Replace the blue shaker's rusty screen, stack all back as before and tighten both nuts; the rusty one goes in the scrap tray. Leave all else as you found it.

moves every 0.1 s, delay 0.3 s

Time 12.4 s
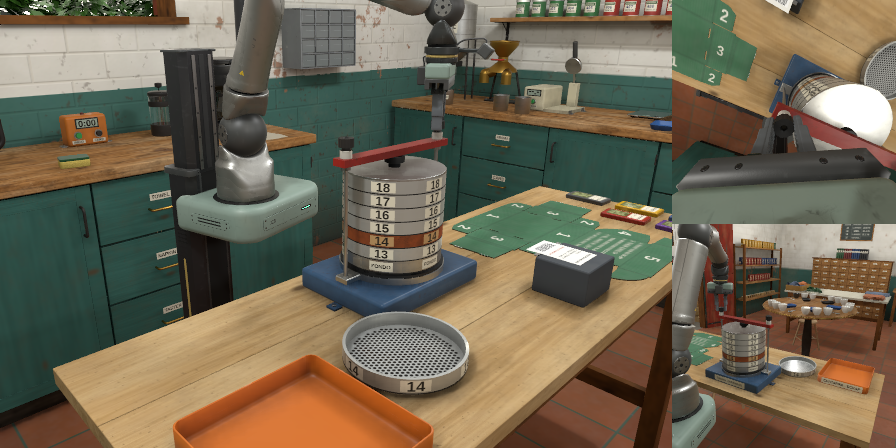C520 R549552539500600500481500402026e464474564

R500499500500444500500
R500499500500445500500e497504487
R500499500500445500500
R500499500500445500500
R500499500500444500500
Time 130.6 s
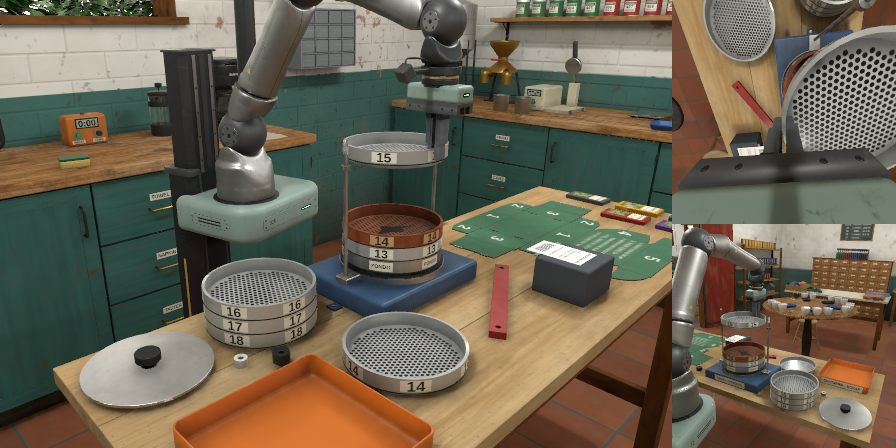C520 R541555498500600500432500574005e480480563

R469484481
R457486474
R449488469
R444492466501500501500
R442498465
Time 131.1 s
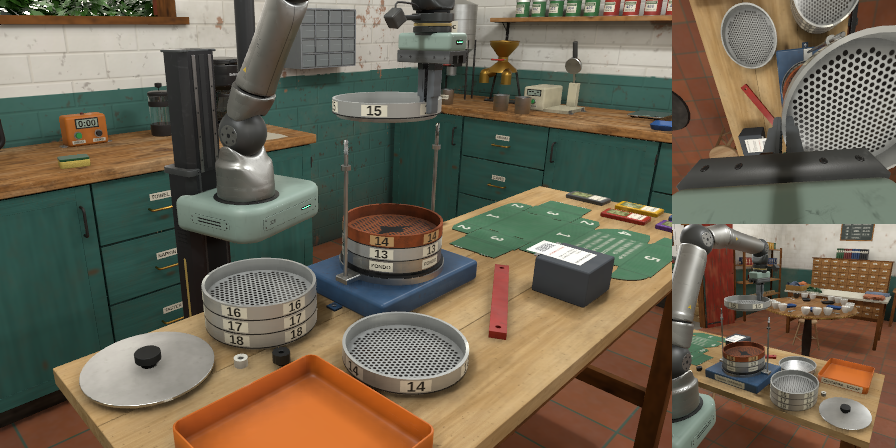C520 R534537494501600499432501573005e475478563

R442504465
R443513466
R446522467
R451532470
R458543475
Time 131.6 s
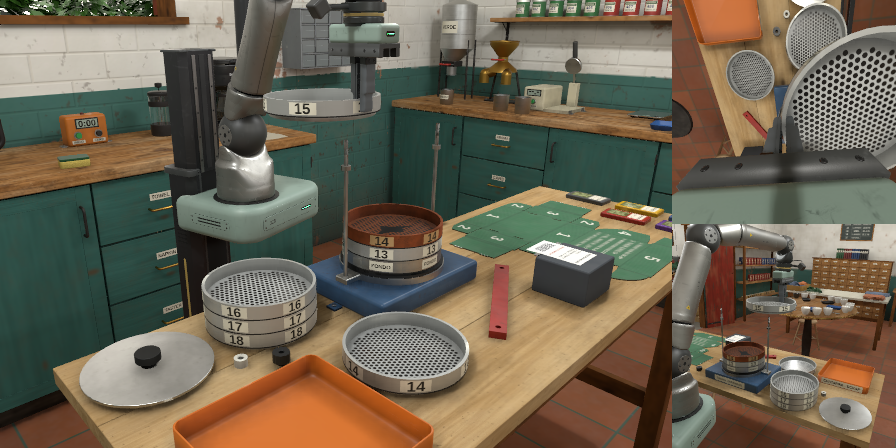C520 R503534475501600500432501573005e466476558

R468553481
R478560487
R487564493
R494565497
R498560500
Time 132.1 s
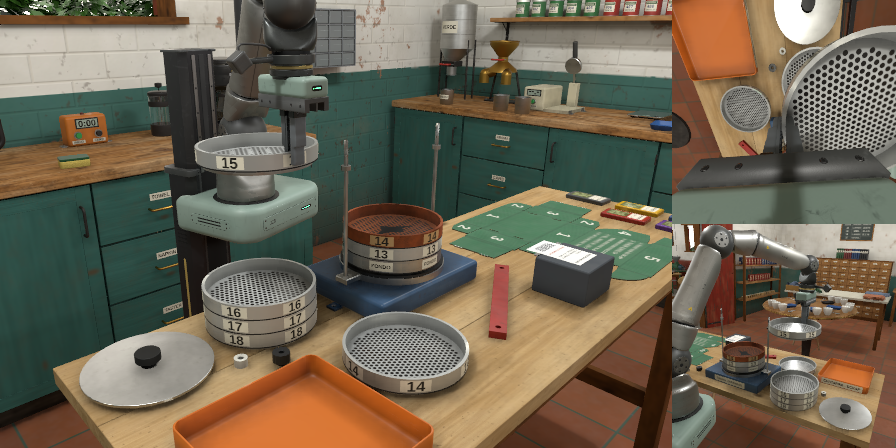C520 R478555460501600499432501573005e463479548

R500552501
R501538501
R500524501
R500512501
hold
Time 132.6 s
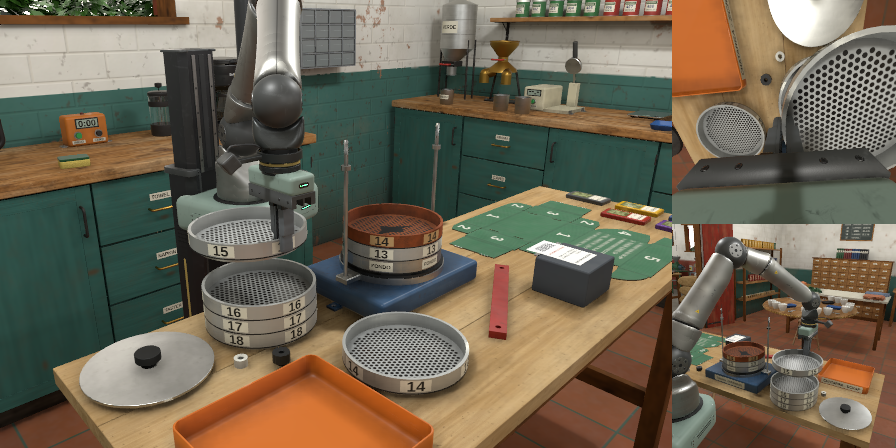C520 R475589458501600499432501573005e467487537

hold
hold
hold
R507506500
R512513500
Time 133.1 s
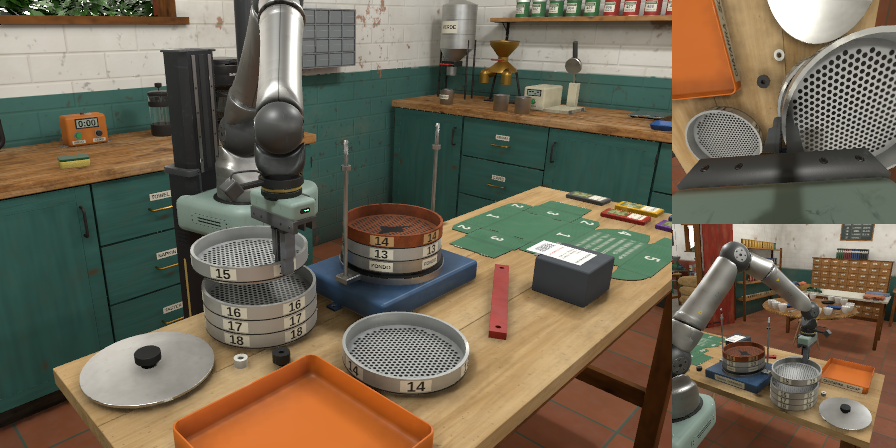C520 R475596458500600499432501573005e468489534

R509519500
R502520501
R499516501
R500510500
R500504500
R500501500501500501500
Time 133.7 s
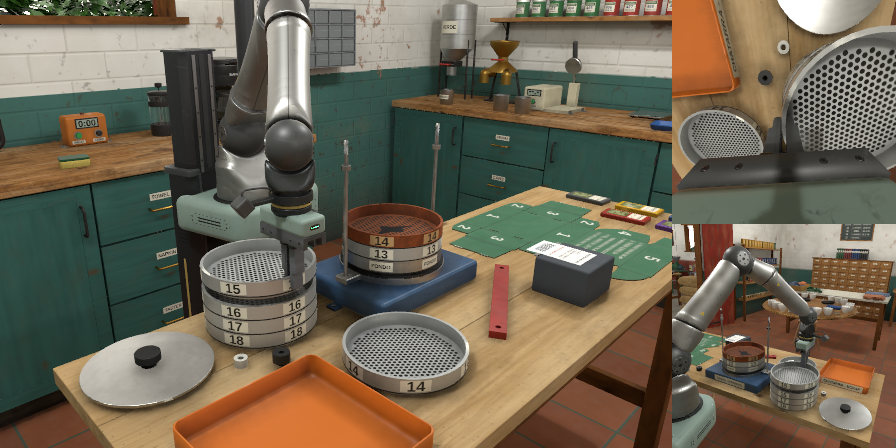C520 R478604458500600499432501573005e471493531

hold
hold
hold
R499501501500500500521
hold
hold
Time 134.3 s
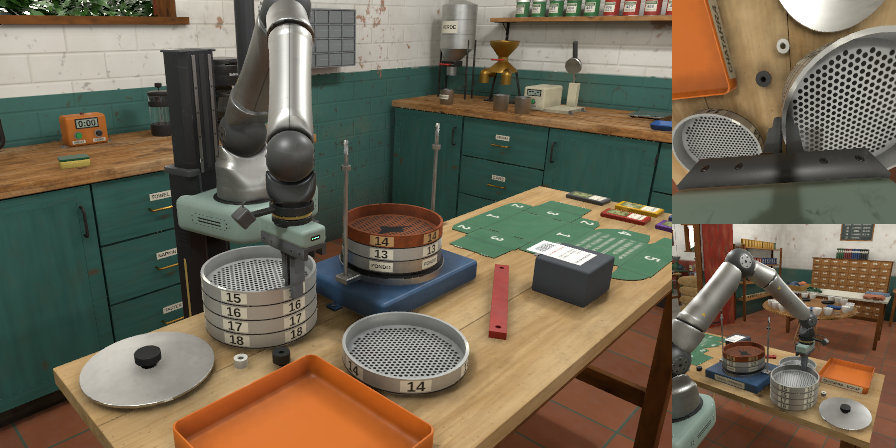C520 R478607458500600500432500573005e472494530

hold
R500498500
R500492500
R501484500
R502469501
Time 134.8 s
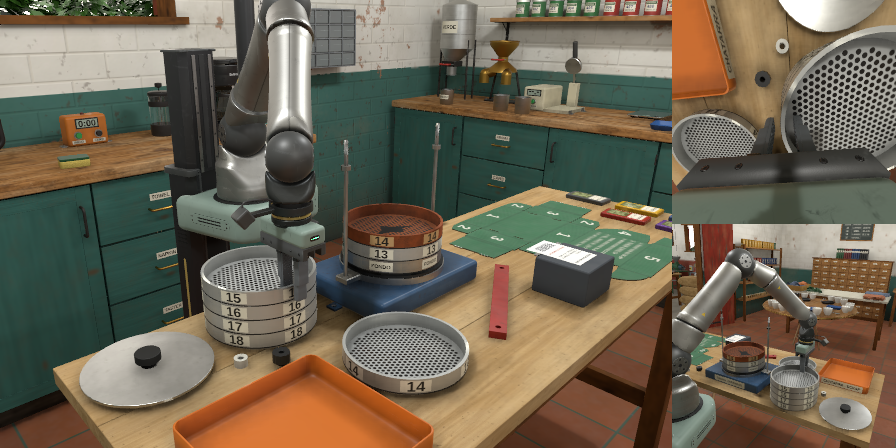C520 R478607458500600500432500573026e472494530

R504455503500499500500
R511445508500498500500
R519443513500498500500
R528447519500497500500
R536454524500496500500
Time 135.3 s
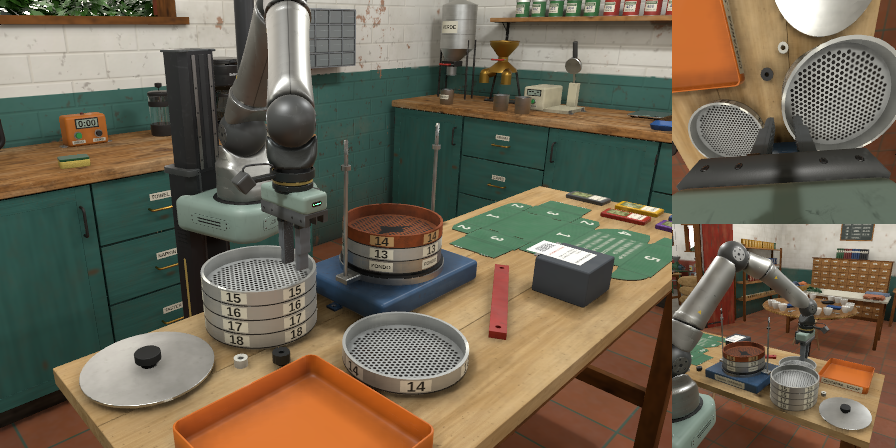C520 R480591459500600500431500573026e470489536

R544465530501495500500
R549475534501494500500
R552487535500494500500
R553496537500494500500
R553506537500494500500
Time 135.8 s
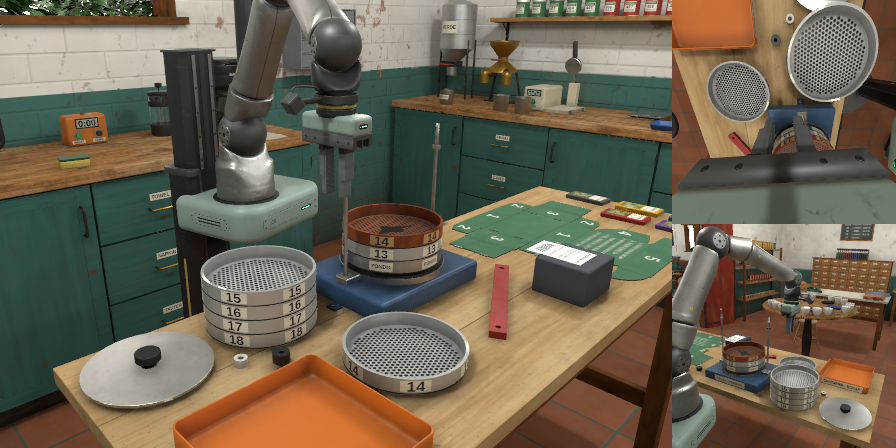C520 R499566472500600500426500568026e469480552

R552513536500494500500
R550522534501494500500
R547530532500495500500
R541540528500496500500
R532547522500496499500
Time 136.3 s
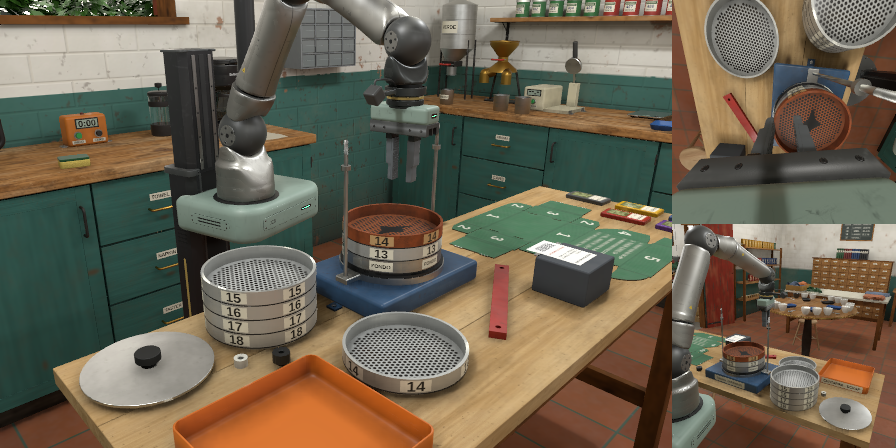C520 R528567492500600500419500559026e475479560

R519548513
R507543506
R501531501500500500500
R500520500
R500509500
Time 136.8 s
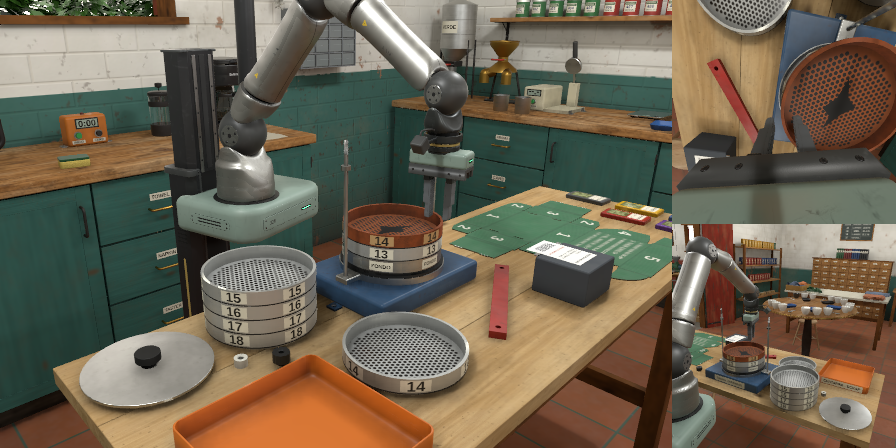C520 R545591504500600500415500553026e489486560

hold
hold
R500500500
hold
R500500499
R501499499500500500474
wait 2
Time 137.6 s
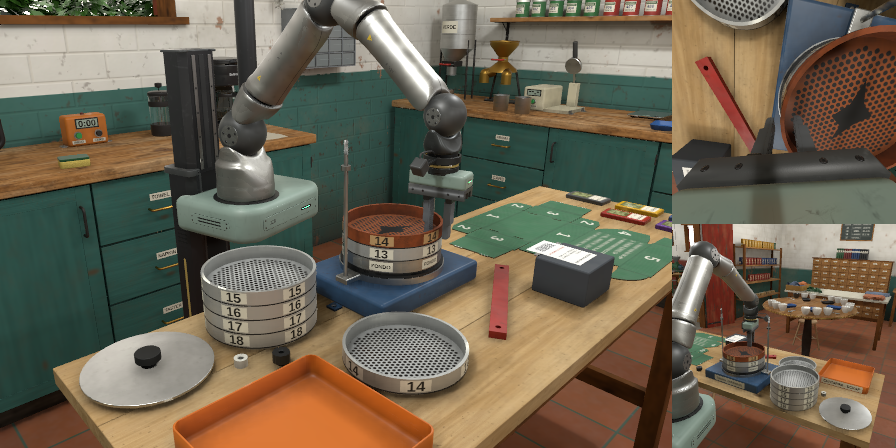C520 R545598504500600500415500553026e493490558

hold
R500499500
R500494500
R500485500
R500471500
R500458500
R499445500
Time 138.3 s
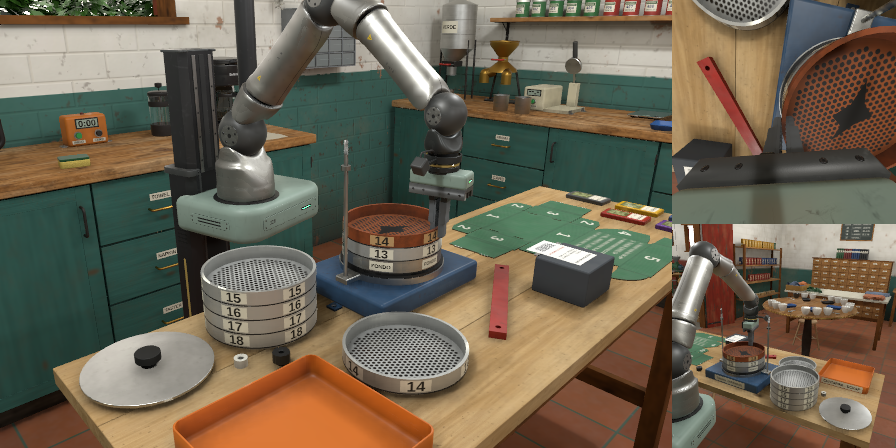C520 R546597503500600500415501553005e492489558

R499436500
R500433500
R500433500
R499435499501499501500
R498439496501497501500
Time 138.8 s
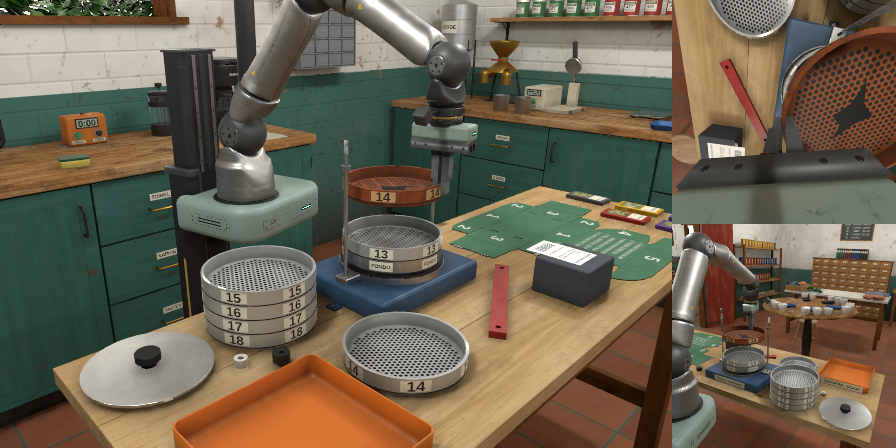C520 R545573503501600500415501553005e484482563

R493451489500492500500
R486463480500486500500
R480477471501480501500
R477490465501476501500
R475501463500475501500
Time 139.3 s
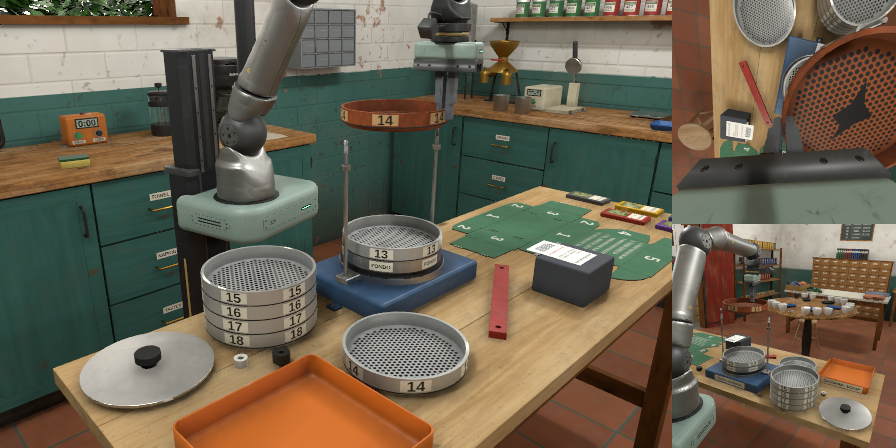C520 R544539501500600500412500548005e479479564

R473506464500475501500
R474511464500475501500
R474515463500475501500
R475518463500475501500
R475520463500474501500
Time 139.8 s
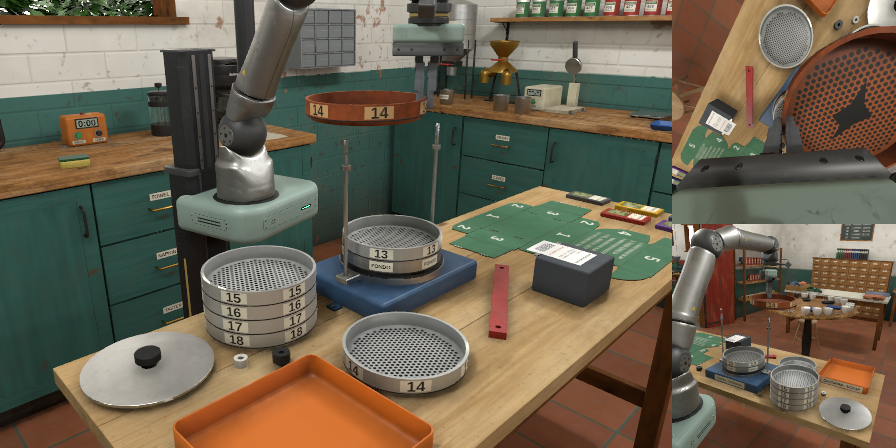C520 R531534483501600500400501505005e476481555

R474523463500474501500
R474525464500475501500
R474527464499475502500
R474529463499475501500
R474532464499475501500
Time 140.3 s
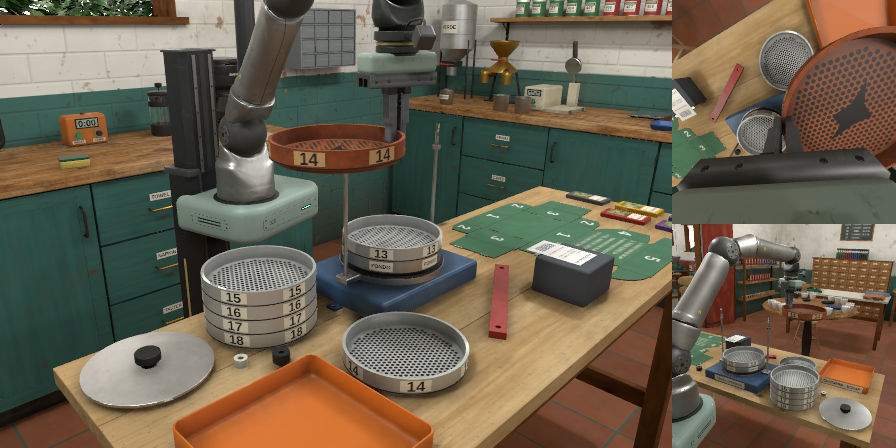C520 R517545462501600501410501456005e473487541

R474535463499475501500
R475539464499474501500
R475542463499475501500
R476546464499475501500
R477550465499476500500
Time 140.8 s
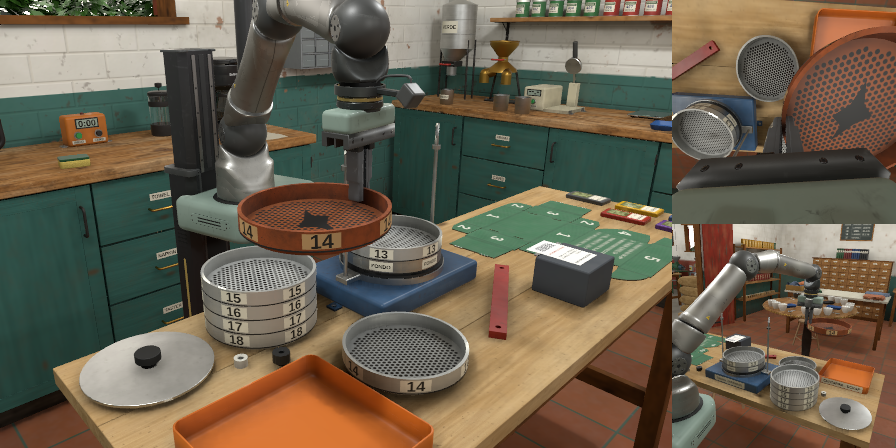C520 R503563442501600501441501419005e469497525

R480554469498479500500
R483555475498483500500
R489550482498488501500
R493542489498493501500
R498529495499497500500
